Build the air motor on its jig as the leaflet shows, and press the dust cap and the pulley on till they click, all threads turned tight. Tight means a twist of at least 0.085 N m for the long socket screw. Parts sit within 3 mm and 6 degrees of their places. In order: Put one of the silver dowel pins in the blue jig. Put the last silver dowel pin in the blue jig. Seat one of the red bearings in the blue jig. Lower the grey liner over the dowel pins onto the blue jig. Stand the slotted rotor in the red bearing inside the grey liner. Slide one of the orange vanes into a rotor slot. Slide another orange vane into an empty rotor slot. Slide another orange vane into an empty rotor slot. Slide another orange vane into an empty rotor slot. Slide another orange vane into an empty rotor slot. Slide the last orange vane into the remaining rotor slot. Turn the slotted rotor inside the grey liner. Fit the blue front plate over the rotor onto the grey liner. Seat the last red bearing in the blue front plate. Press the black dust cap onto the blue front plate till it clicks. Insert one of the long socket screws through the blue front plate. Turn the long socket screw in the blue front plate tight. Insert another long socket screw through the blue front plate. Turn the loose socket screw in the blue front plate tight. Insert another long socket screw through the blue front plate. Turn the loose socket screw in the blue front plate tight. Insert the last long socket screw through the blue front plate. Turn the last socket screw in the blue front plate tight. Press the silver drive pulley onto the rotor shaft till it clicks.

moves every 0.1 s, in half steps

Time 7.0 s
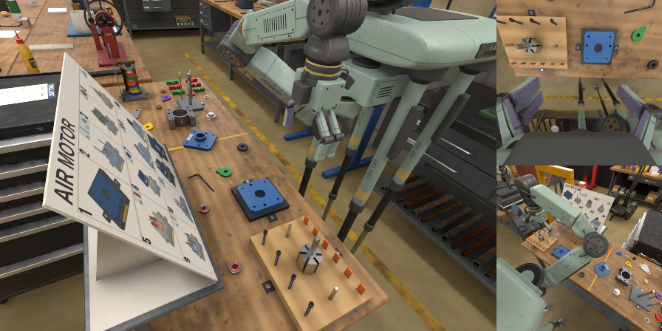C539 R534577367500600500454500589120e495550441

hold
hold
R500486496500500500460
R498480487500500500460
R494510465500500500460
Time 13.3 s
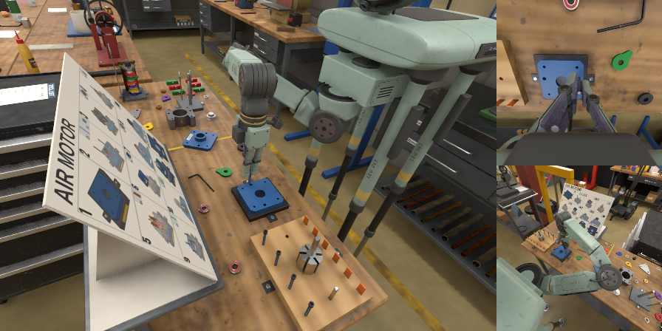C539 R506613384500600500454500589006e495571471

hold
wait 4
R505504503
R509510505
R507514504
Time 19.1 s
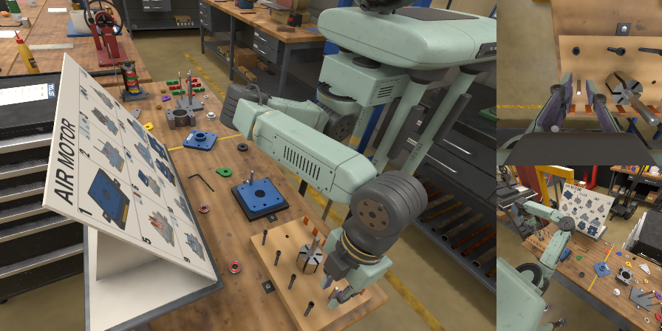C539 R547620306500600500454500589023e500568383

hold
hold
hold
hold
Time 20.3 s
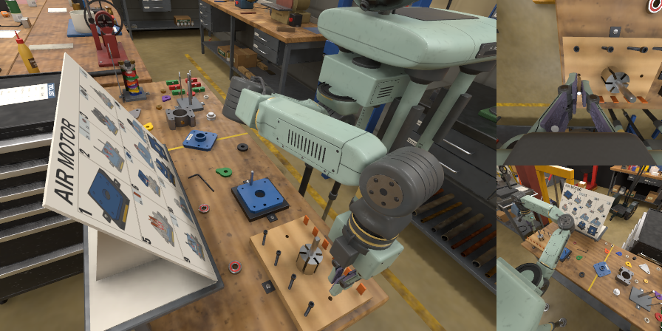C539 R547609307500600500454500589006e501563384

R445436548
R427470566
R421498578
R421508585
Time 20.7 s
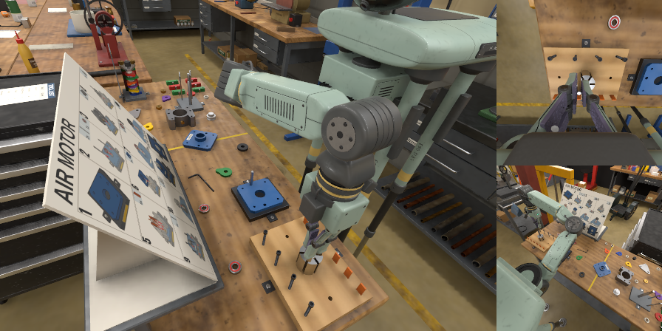C539 R533600320500600499454501589006e494561399

R430512590
R440512597e469512606
R451512606
R466510608
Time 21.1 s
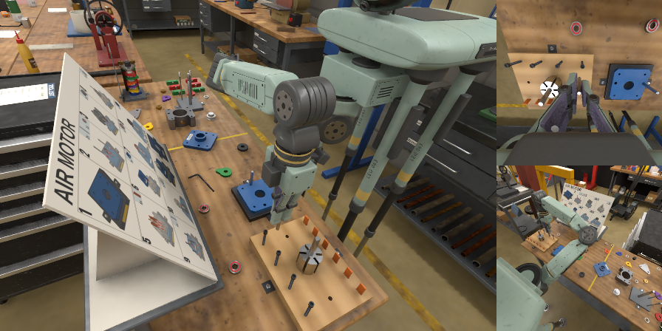C539 R520603340500600499454501589006e487564421

R476512610
R480514611
R486522592
R493538557e501522562
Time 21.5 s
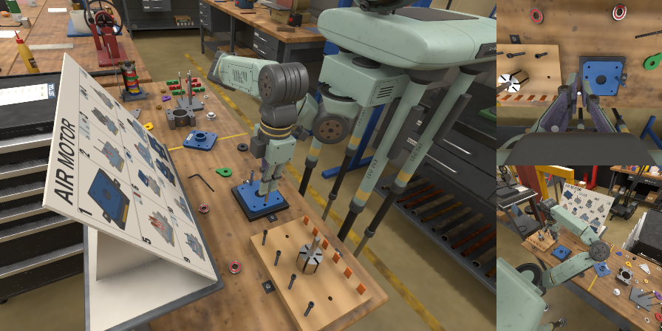C539 R516606362500600499454501589006e485570443

R498544526e506500539
R499536511e508490524
R501520503e505490512
Re503496504
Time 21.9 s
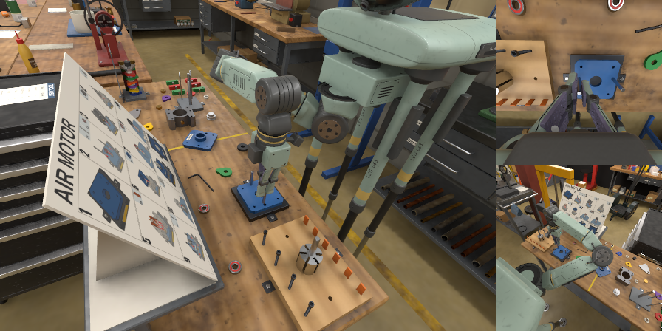C539 R515613365500600500454500589006e487570449

R500502500
hold
hold
hold
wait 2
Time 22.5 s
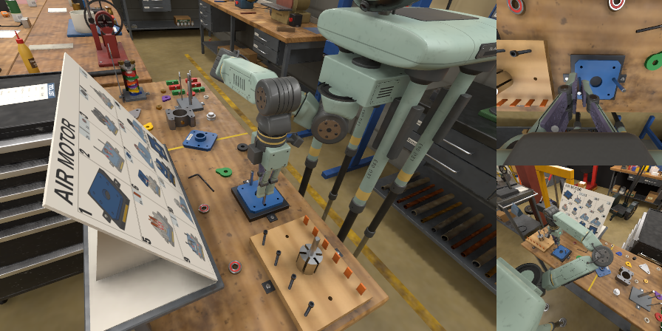C539 R515613365500600500454500589006e487569449

R504506502
R507510504498500499500
R505514503
R502516501
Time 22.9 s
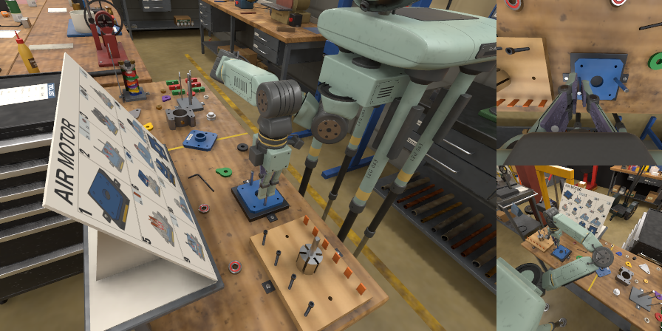C539 R516615366500600499454501589006e487571450

R500516500
R500514500
hold
hold
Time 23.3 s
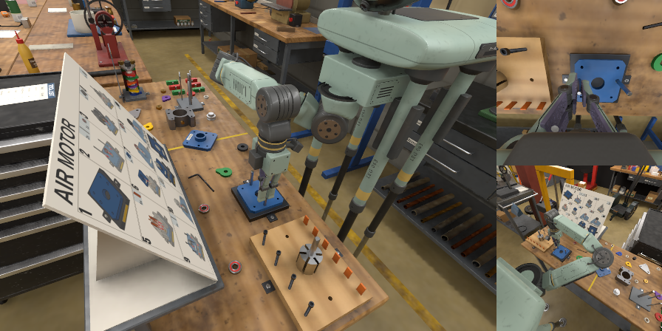C539 R516617366500600499454501589006e486572450

R500502500500500500537
R500500500
hold
R500496500
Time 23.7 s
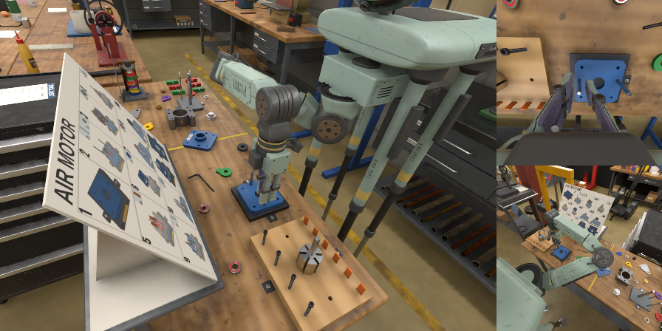C539 R516617366500600499454501589026e486572450

R500488500
R498474499502500501500
R482456500
R461448497
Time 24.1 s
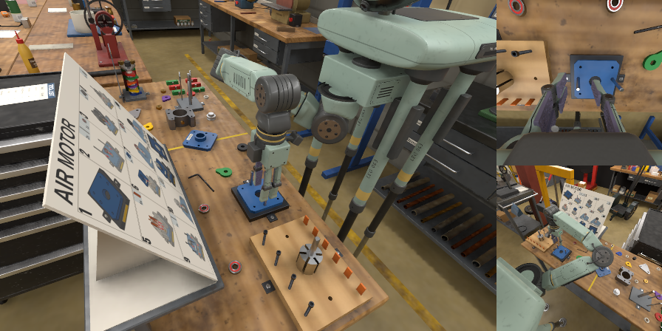C539 R514611365500600500454500589044e487570450

R430474500
R406506498
R391526497e497520514
R392530495e506494514
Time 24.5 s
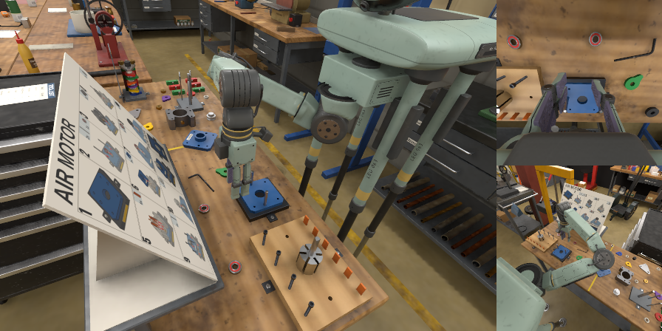C539 R495611365501600500454501589044e486572452

R394530496e504494509
R403532499e498508504
R433542499e493522501
R464548499
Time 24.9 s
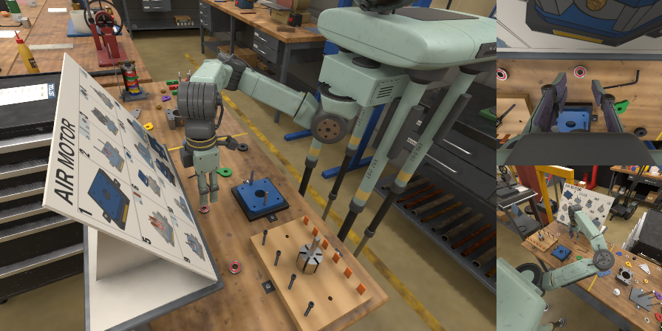C539 R478619365501600500454500589044e486574453

R488540498
R496528498
R501512498
hold
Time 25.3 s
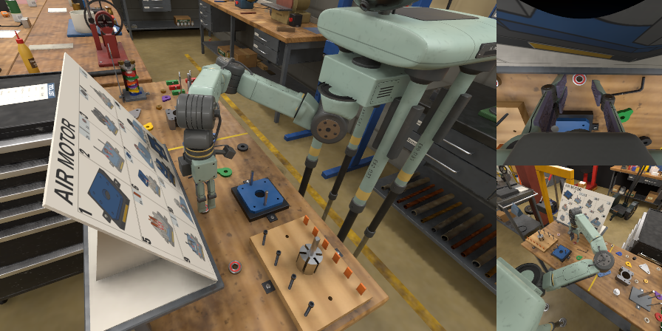C539 R477624364500600500454500589044e486577453

hold
R500500500500502500500
hold
hold
hold
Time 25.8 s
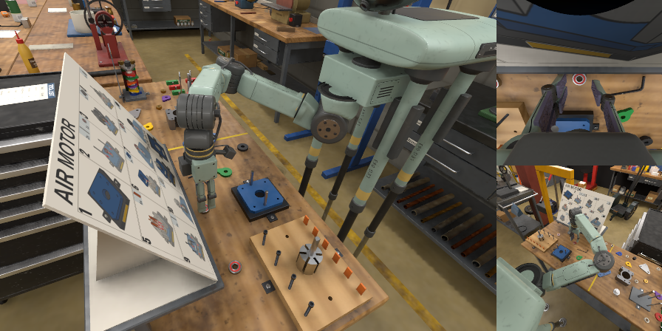C539 R477624364500600500455500589044e486577453

R500510500
R499520502
R501528503
R502532501
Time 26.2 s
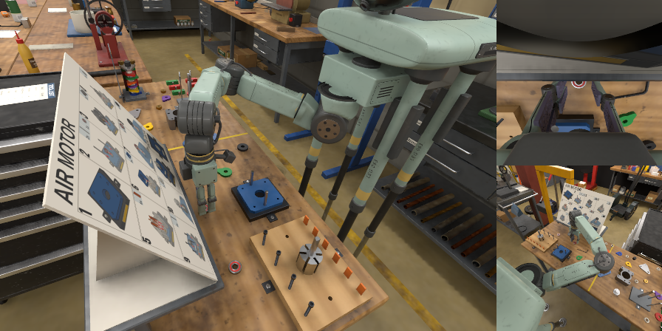C539 R477628365500600500455500589044e485578454

R500528500
R500518500
R500508500
hold
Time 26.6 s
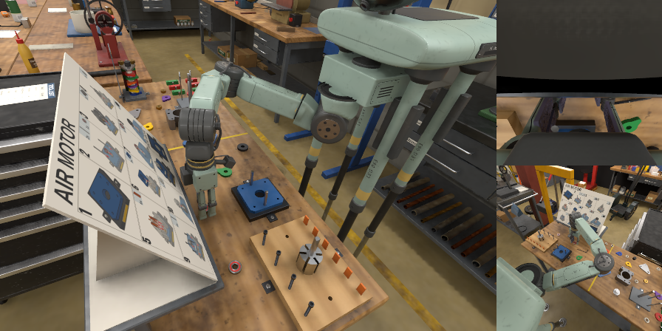C539 R477632365500600500455500589044e485580454

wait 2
R500500500500500500460
R500500500500500500460
R500500500500500500460
R500500500500500500460
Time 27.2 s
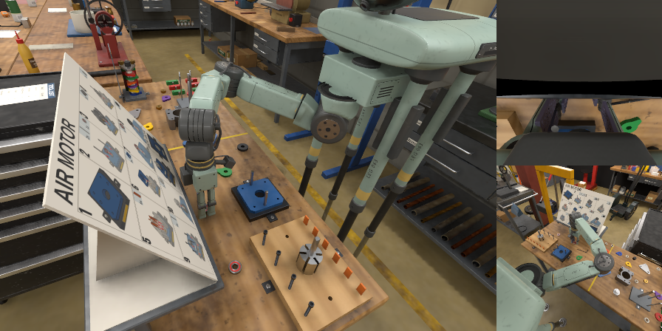C539 R477632365500600500455500589032e485580454

hold
hold
hold
hold
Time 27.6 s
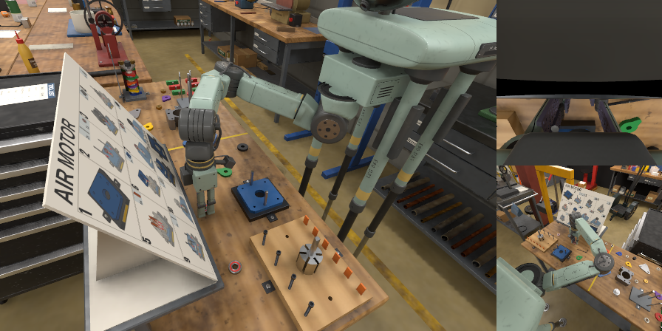C539 R477632365500600500455500589028e485580454

hold
hold
R500492500
R500478500
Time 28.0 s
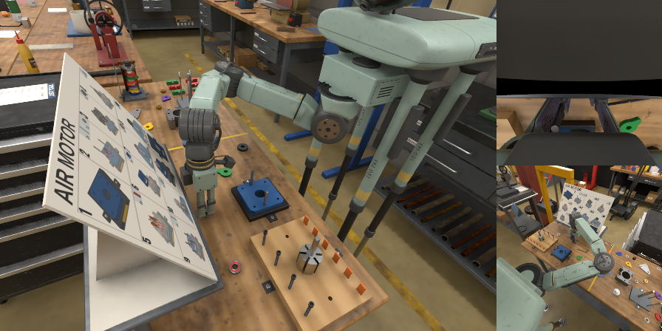C539 R477631365500600500455500589028e485580454

R502462501
R505448503500504500500
R523442508500524500500
R556442518500554500500
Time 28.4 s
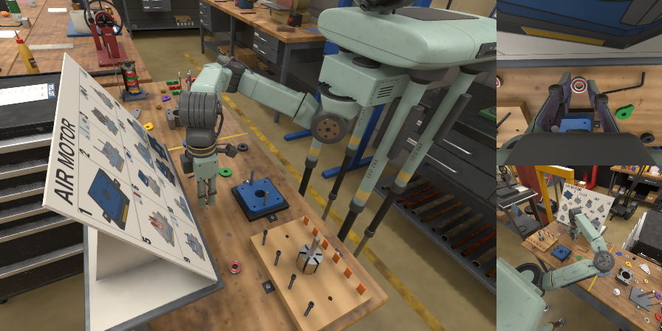C539 R479621365500600500461500592028e486575454

R583446528500580500500
R595456534501592498500
R603464536501600498500e531456532
R606468535501602498500e525470529
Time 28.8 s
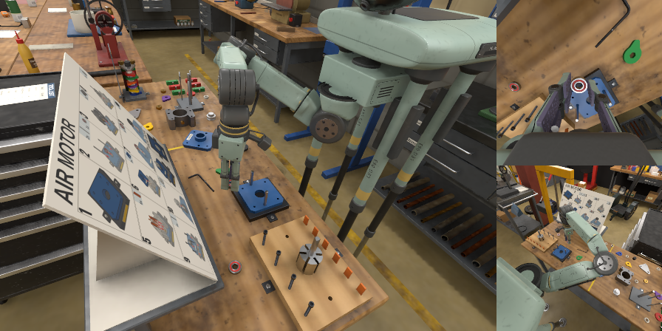C539 R498612372499600500523501597028e493563461

R593490533501592498500e515490524
R574526527500574496500e501516516
R550554517500550496500e488534510
R523562508501524498500e485534503
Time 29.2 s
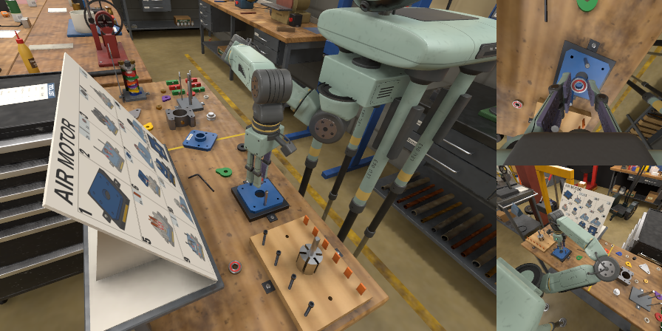C539 R513613377499600500568500574028e494565465

R506554501
R500538500
R500520500
R500508500
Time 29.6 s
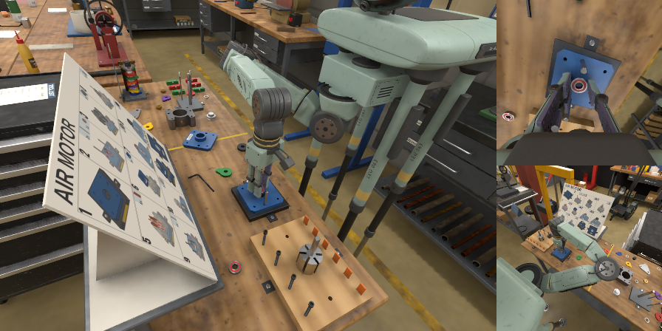C539 R514623377500600501572500570028e492568465

hold
hold
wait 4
R503504499498500499500
R506510497
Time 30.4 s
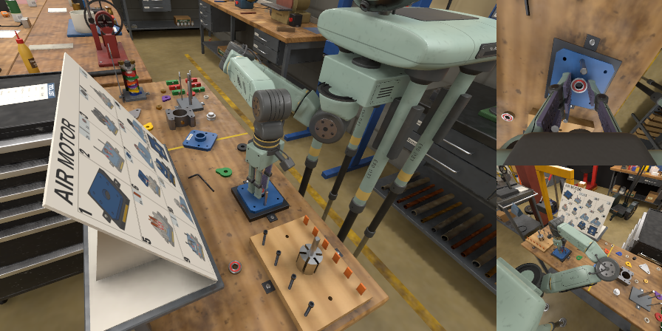C539 R515624377500600500572500570028e492569465

R504512497
R501512498
R500508500
hold
hold
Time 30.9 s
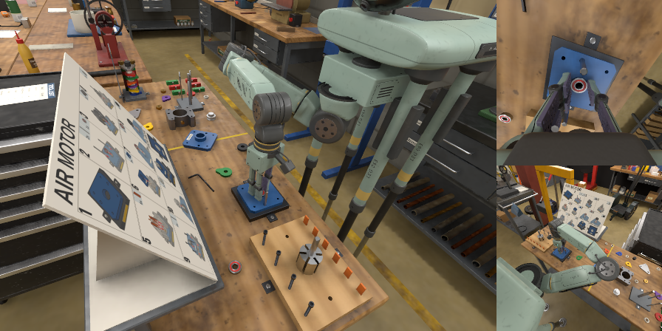C539 R515626377500600500572500570028e492569464

R500502500500500500540
R500502500500500500540
R500502500500500500540
R498500499500500500540
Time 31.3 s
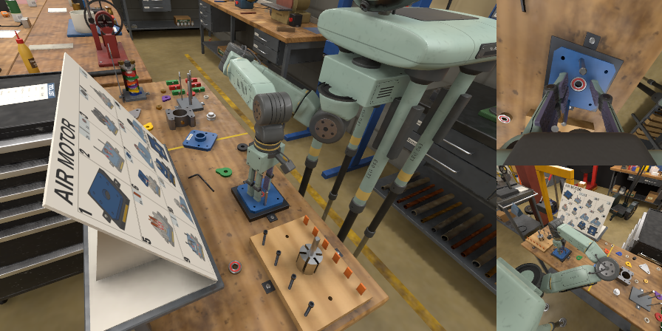C539 R515626377500600500572500570042e492569464

R498488499500500500540
R495476504500500500540
R479468527500502500540
R459466553500506500540
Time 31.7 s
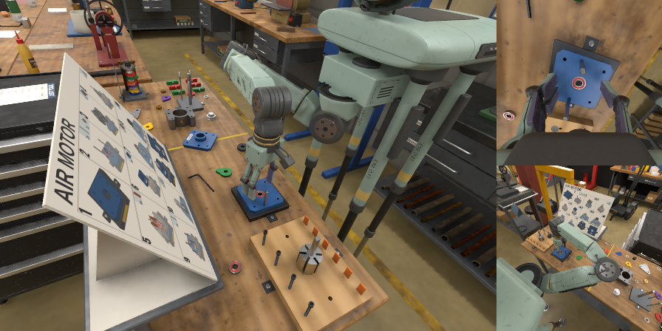C539 R513622379500600500572500569078e493569467

R444476572500508500540
R437488582500508500533
R432496586500510500500
R431496588502510501500e558512578
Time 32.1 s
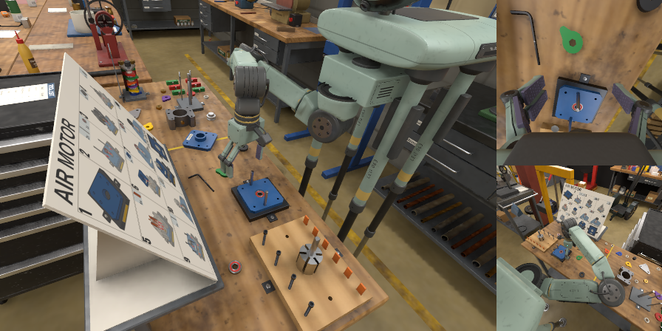C539 R500618395500600499576500565113e502575485

R432496586502508501500e567488567
R431496588502508501500e561498559
R429496589502510501500e560492549
R429496587502510501500e557484539
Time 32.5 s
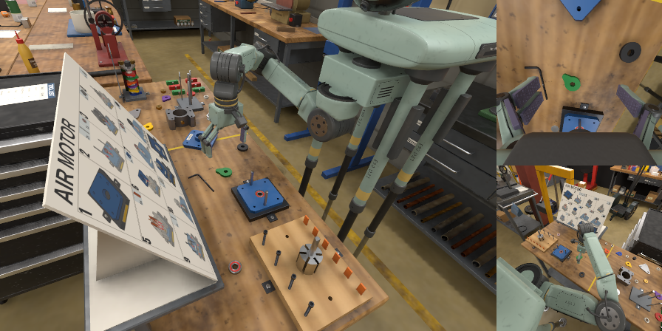C539 R486617414500600499580500560120e515575498

R433494585502510501500e547490531
R433494585502510501500e533506527
R431496588502510501500e529506522
R432496586502508501500e533482515
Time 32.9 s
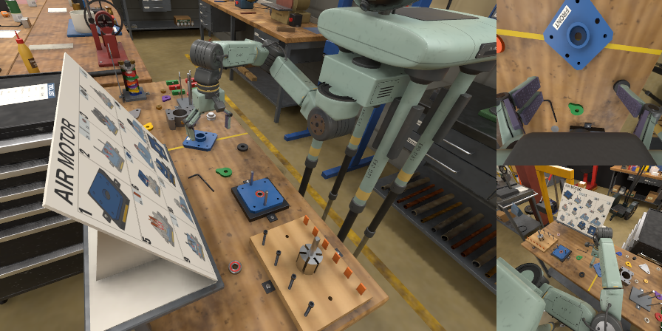C539 R473616430501600499584500555120e523575504

R432496586502508501500e526476507
R430494585501510503500
R429496587501510503500
R429496587502510501500
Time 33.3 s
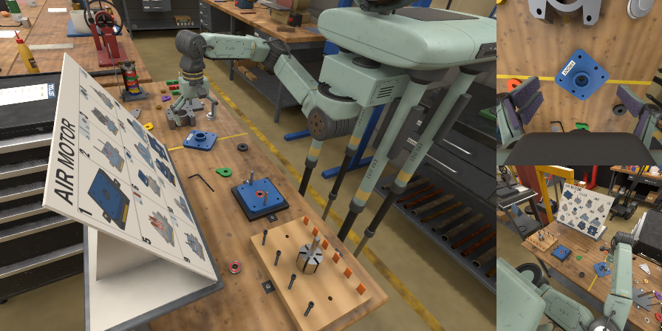C539 R458615450500600499588500548120e527573505

R429496587502508501500
R431496584501508503500
R432498582501508503500
R439502574502508501500
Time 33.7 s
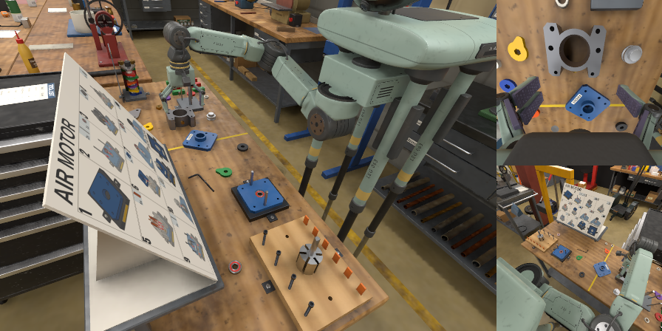C539 R444615468500600499590500543120e524574504

R455520551502506501500
R475538525
R489538508
R496526500
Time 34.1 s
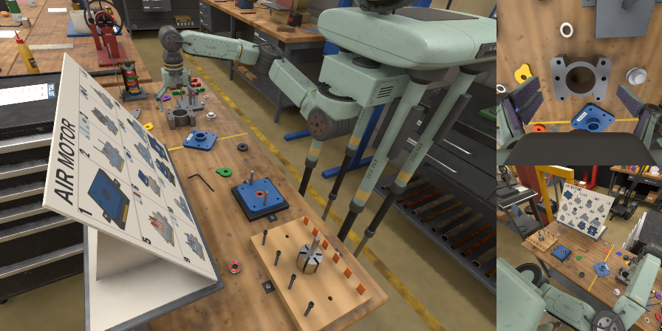C539 R437620476501600499591500541120e521578503

R499512497
hold
hold
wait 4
R504508502
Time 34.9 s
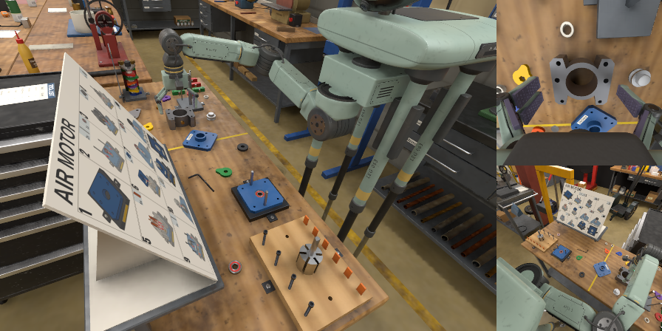C539 R437622476500600500591500541120e521578503

R505518503500502500500
R504528505
R502532501
R500528500
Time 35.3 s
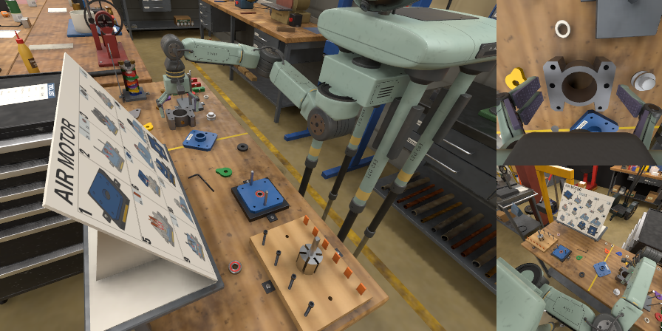C539 R438627476500600500592500540120e523581505

R500518500
hold
hold
R500500500
hold
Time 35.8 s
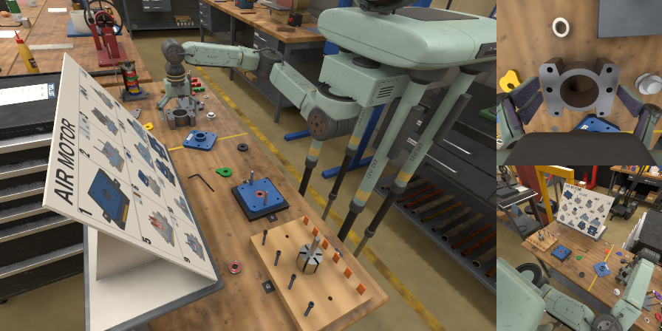C539 R438629476500600500592500540120e523582505

R500500500500500500460
R500500500500500500460
R500500500500500500460
R500500500500500500460
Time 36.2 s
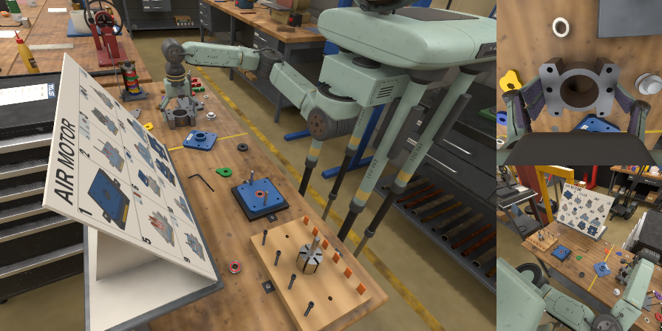C539 R438629476500600500592500540103e523582505

R500500500500500500460
R500500500500500500490
R500500500500500500490
R500500500500500500490
